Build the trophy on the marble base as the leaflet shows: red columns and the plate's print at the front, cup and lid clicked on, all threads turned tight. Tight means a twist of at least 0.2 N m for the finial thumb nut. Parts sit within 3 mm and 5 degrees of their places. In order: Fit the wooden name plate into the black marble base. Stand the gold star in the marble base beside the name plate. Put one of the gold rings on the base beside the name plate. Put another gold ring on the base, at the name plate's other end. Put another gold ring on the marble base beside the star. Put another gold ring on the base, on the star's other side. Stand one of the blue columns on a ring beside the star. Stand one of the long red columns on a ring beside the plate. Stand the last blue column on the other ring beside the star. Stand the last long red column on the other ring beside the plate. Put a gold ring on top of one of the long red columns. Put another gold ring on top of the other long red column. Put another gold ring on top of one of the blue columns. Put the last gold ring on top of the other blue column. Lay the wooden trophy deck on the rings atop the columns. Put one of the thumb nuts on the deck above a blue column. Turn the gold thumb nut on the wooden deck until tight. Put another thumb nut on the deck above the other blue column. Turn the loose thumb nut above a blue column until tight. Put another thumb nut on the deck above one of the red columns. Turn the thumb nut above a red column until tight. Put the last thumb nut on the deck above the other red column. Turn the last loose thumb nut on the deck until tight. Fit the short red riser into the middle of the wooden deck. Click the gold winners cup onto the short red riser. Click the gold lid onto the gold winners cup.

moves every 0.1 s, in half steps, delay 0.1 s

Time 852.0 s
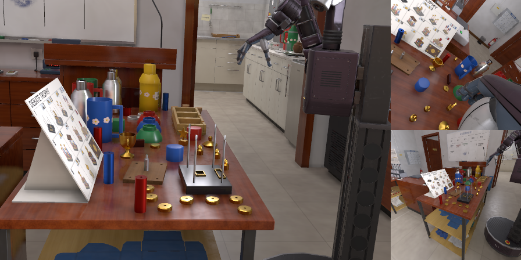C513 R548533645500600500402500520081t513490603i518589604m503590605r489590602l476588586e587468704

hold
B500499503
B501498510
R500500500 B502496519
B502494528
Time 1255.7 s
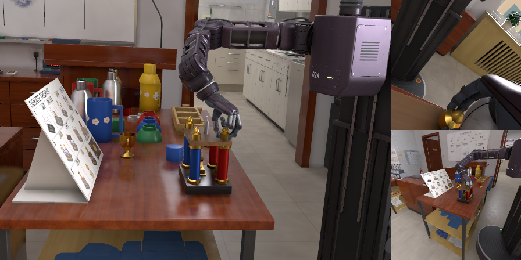C513 R523576568501600499598499480021t513520605i520554606m505554605r492533555l482532550e508511631

Rt502521493i499492497m500494497r500500497
R502498500502502502500m500494497l501500498
R504498499502534502500t503520494i499489497m500492497r500500498l500500498
R504498499500576502500t503519494r500500498l500500498
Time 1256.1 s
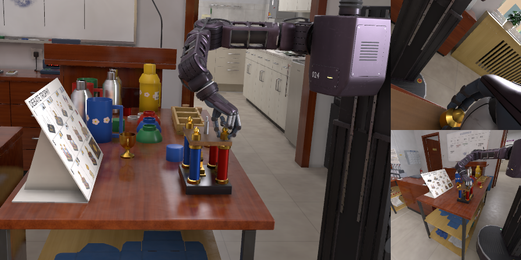C513 R522576568500600500597500477018t512523604i520554605m505553604r492533552l483533548e509511631

R502498500498598502500r500500498l500500498
R502498500498604500500r500500498l500500498e509456557
R502498500500590498500
R502498500500572500500t505520493r499501498l500501498
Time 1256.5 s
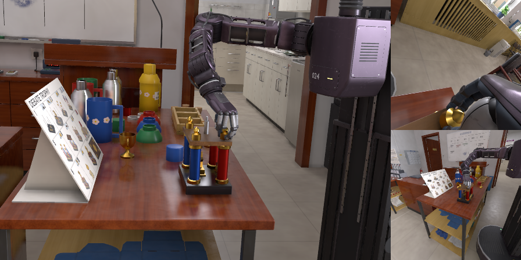C513 R522576568499600500561500421017t511523604i520553605m505553604r492533550l482533545e509506643

R502500498500562500500e509422484
R502500498500556500500e513404453
R504498499500542500500e513430461
R506498499500528498500t504520494i498489496m500494498r500501499l500501499
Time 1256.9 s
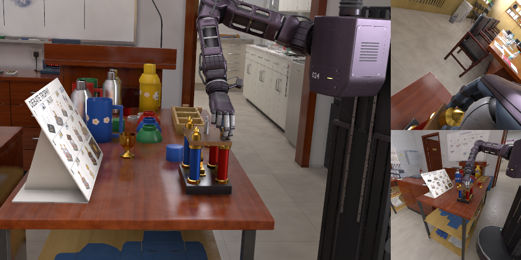C513 R522576568499600500522500402017t513523604i520554605m505553604r491534548l482534544e512490640

R504498499500526500500
R504498499500526500500
R504498499500526500500
R504500497500526500500t506518494i498490496r500501499
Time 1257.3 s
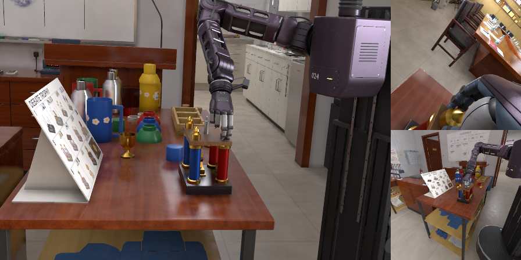C513 R522576568500600500504500400017t512524604i520554605m505553605r492535547l482535543e511494644

R502498498500526502500t506517495i498490497
R502498500500526500500t506516495i498491497m500495498r500501500
R504500499500542500500t505518494i498490497
R504500499502574500500
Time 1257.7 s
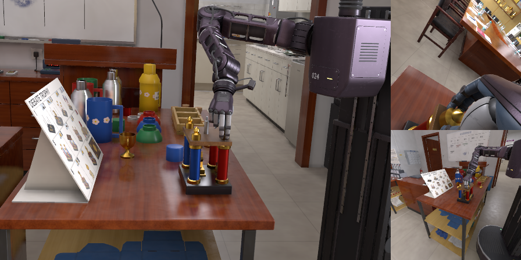C513 R522576568500600500485500401018t513523604i520554605m505553604r492536547l482535543e511501649

R502498500500584500500t502509498i499495499m500497499e494550481
R502498498498568502500t500499500i500499500m500499500
R502498498500518502500t500497500i500502500m500502500
R502500500502450500500t501496500i500504500m500504500
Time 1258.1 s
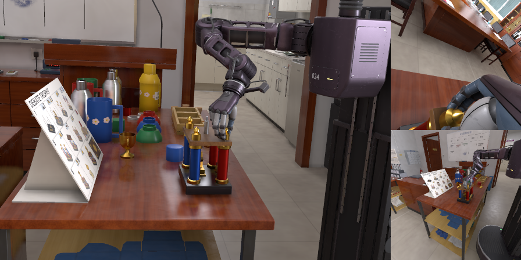C513 R522576568500600499441499419020t512521605i520554606m505554605r492536547l482535543e510510646

R502502502502412500500t501497500i500505500m500504500e508452529
R502500502500412500500m500503500
R504498499500422498500
R504498497500432498500m500501500r500498502l500499503
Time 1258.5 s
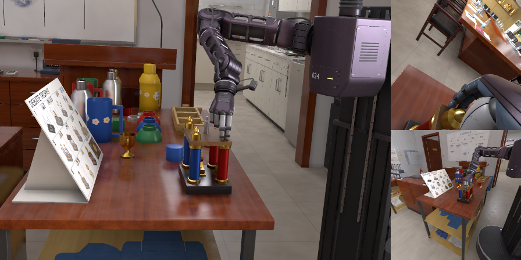C513 R523576568500600501493501400028t513518605i520559605m505558605r492536547l482535543e511502649

R495496497498452502500r500498503
R493496495498466502500m500501500r500499503e501486485
R500498498500468500500t500501500r500500503l500500502
R504500501500466500500r500500504l500500502
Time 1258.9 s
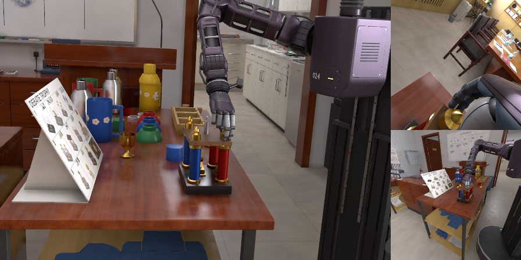C513 R522576567499600500524500403029t513518605i520560605m505559605r492534550l481534545e512489640

R502500502500464500500
R504500497500464500500r500499502l500500501
R504500497500444500500r500500502l501499503e494544491
R504500499500412500500t500503500i500497500m500498500r500500502
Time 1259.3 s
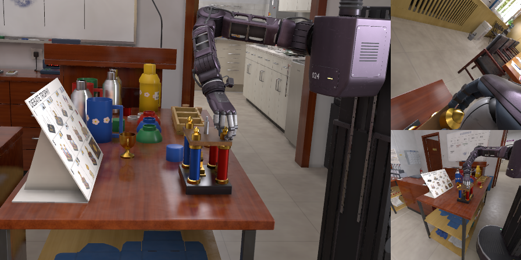C513 R522576568500600500548500412029t513519605i520560605m505560605r492534554l481534547e510502645

R502498500500392500500t500505500i500494500m500496500e490544441
R502498500500388500500m500496500
R504500497500420500500t499505500i500496500m500496500
R504500499500464500500t500505499i500497499m500499500
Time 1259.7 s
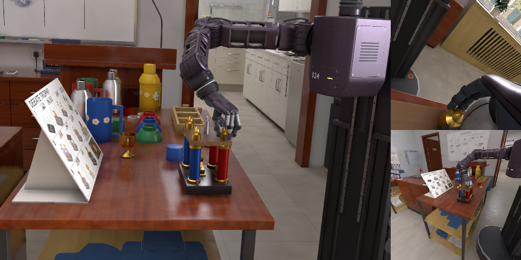C513 R522576568500600499596499472021t513522605i520555606m505556605r492534556l482533550e508510635

R502500500500522502500t500514496i499494498m500496498r500500498l500500498e499492516
R502500500503570504500t501521493i499491497m500493497
R502500498502598502500t502521493r500500497e506474570
R502500498500606500500t502521493i499490497m499491497l501500498
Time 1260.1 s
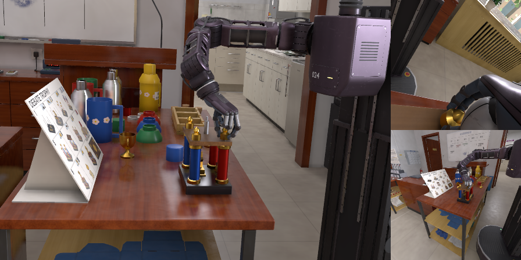C513 R522576568500600501586501450018t512524604i520553605m505555604r492534554l482533548e509510636

R502498498498592500500i498490497r500500498e510450541
R502498498498572500500r500500498l501500498
R501500496500560500500t503520493r500500498l500500498
R501500496500556500500
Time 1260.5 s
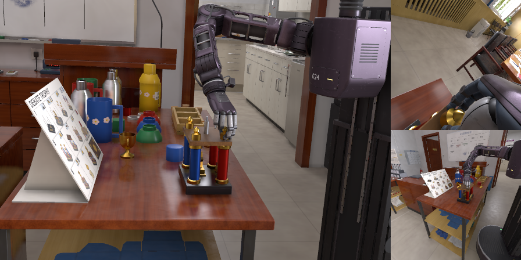C513 R522576568500600500541500409017t512524604i520553605m504555605r492534551l483533546e510500645

R500500498500544500500r500500498l500500498e512426457
R504500497500530498500
R502500498500526498500
R500498498500526500500i499491497r500501498l500501499
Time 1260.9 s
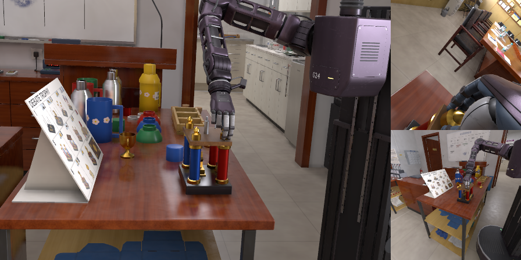C513 R523576568500600500514500401017t512524604i520553605m504554605r492534549l482533544e512488639

R500498498500526502500
R502500498500526502500t502518494i499492497
R500500498500524500500m501493497r499501499l500501499
R500498498500524500500
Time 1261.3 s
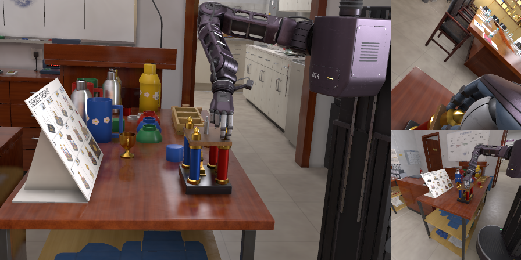C513 R522576568500600500495500400017t513524604i520553605m504555605r492535548l482534543e511498647

R502500498500540500500m500492497r500501499
R500500498500570500500t502520493i498491497r500501500
R500498498500582500500t501511497i499495499m500495498e493546485
R500498498498568500500t500501500i500499500m500499500r500499500
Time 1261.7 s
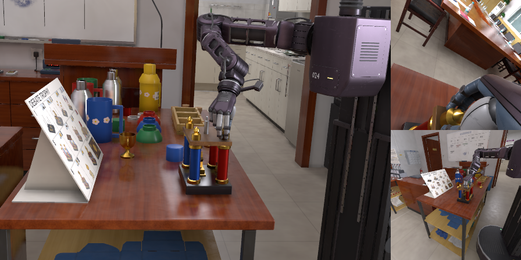C513 R522576568500600500458500409017t513524604i521553605m505555605r492536547l482535542e510507649

R500500498498522502500t500498500i500502500m500502500r500499500
R502500500502456502500t500497500i500504500m500504500
R502502502502414500500t500497500i500505500m500505500e507450527
R504500499500408498500m500503500
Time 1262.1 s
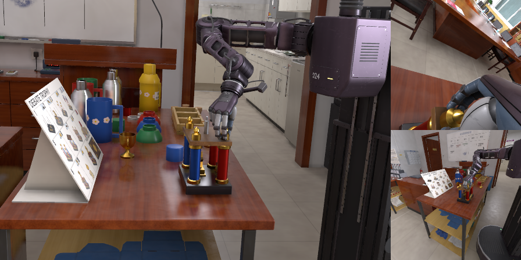C513 R522576568500600501460501408024t513520605i521556605m505558605r492535547l482535542e510510648

R505498497500418498500i500503500r500500502l500500502
R505498497500430498500i499502500r500499503l500499502
R498496498498450500500r500499506l501498505e511418441
R493496497498464502500l500499502e504476477
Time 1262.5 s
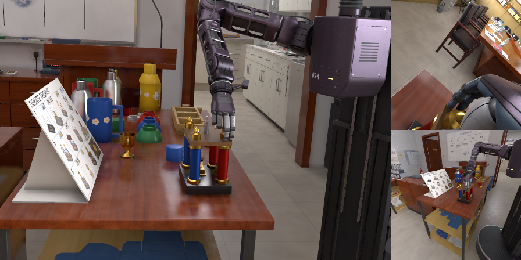C513 R523576568501600501515501401029t513518605i520560605m505560605r492534550l482534544e511493643

R500498498498466502500r500499503l501498503
R502498502500466500500r500500502l500499502
R500498502500466500500
R504500497500464500500r500500501l500500501
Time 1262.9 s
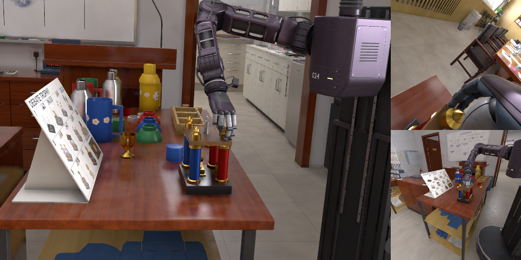C513 R522576568500600500538500408029t513518605i520560605m505560605r492533554l482532548e511496644

R504500497500446500500r500500501l500500501e494546491
R502500500500414500500t500503499i500499500l500501502
R502500500500394500500t500506499i500495500m500496500e490542441
R502500500500388500500t500505500
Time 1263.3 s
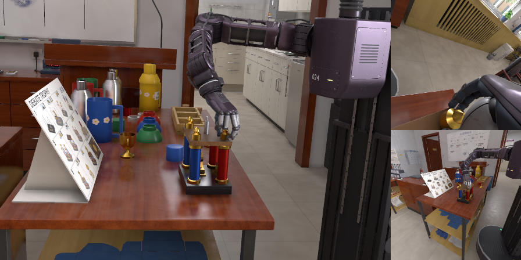C513 R522576568500600500571500429028t513519605i520560605m505560605r492533555l482532549e509507643

R504498497500414500500i500495500m500496500
R504498497500460500500t500499500i499500500m500501500
R504500499500516502500t500509498i499497499m500498499r500500499l501500499
R502502500502566502500t501517495i499493498m500494498r500500497l501500498e502486551
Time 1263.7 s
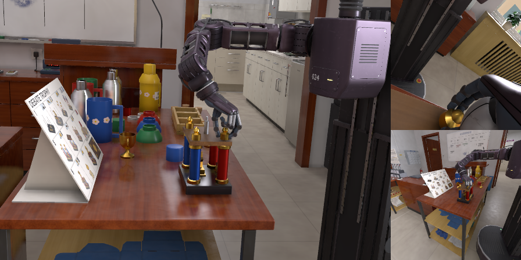C513 R522576568501600499598499478023t513521605i519555605m505556605r492533555l482533550e508511631

R502500500502596502500t501512497i500496499m500496499
R504500497500606502500t502512497i500495499m500496499l500500498e508458562
R504498497498594500500t502513496i499494498m499495498r500500498l500500498
R502498498498576500500t503516495i499493498m499494498r500500498
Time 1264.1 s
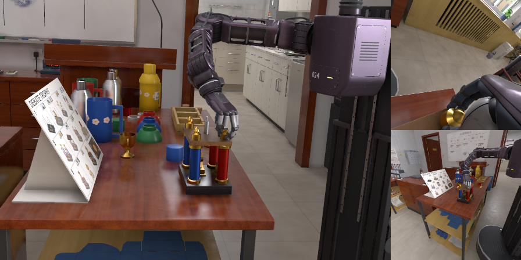C513 R522576568499600501563501422019t512523604i520554605m505555604r492533552l482533548e509506642

R501500496498562500500t503518494i499492497m500493497r500500498l501500498e509432492
R501500496500556500500t503518494m500492497r500500498
R502498498500544500500r500500498l500500498e514424456
R504498497500532498500r500501498l500500498
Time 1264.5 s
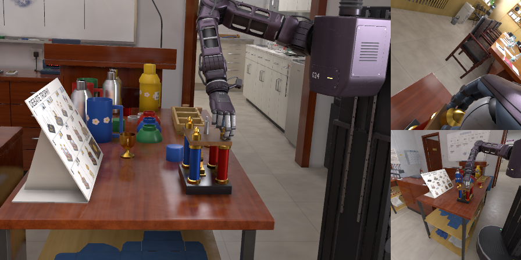C513 R522576568499600500527500404018t513524604i520553604m505554604r492533550l483533546e511491641

R504498497500526498500
R502498498500526500500
R502498498500526502500
R502498498500526500500t504518494i498493498r499501499l500501499
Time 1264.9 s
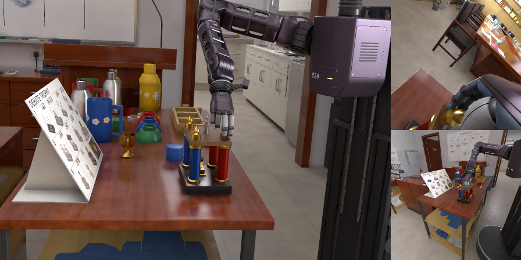C513 R522576568500600500505500400017t512524604i520553604m505555604r492534548l482533544e511493644

R500498498500524500500
R500498498500524500500
R502500498500538500500
R502500498500568500500
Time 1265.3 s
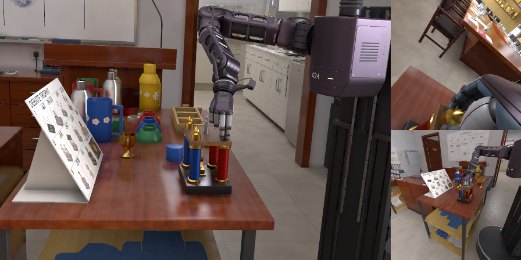C513 R522576568500600500486500401018t514524604i520554605m505554604r491535547l482534543e511501649

R500498498500584502500t501511497i499495499m500496498r500501500e493552485
R500498498498570502500t500502500i500499500m500499500r500501500
R500498498498528502500t500498500i500502500m500502500r500499500
R502500500500462500500t500497500i500504500m500504500r500499500
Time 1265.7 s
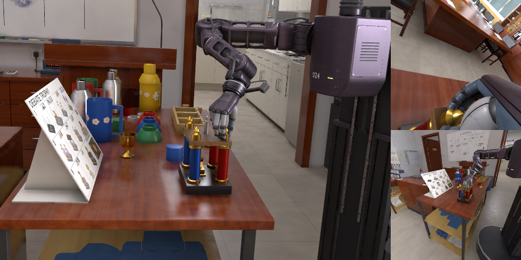C513 R522576568500600500441499419020t513522605i520554605m505555605r491536548l482534543e510511646

R502502500502416500500e507450525
R504500499502410500500
R506498499500418498500t500499500i500501500r500500502l500500501
R506498499500428498500t499499500i500501500m500501501r500499503l500499503
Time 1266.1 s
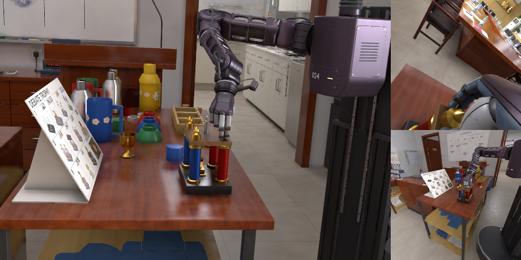C513 R523576568500600501490501401026t514520604i520558605m505558604r491535548l482534543e510503649

R498498498498448500500i500502500m500501501e510414437
R493496495498464502500r500500505l500499504e504468471
R497498496500468502500m500501500r500500504e493534518
R502500502500464500500r500500503l501500503
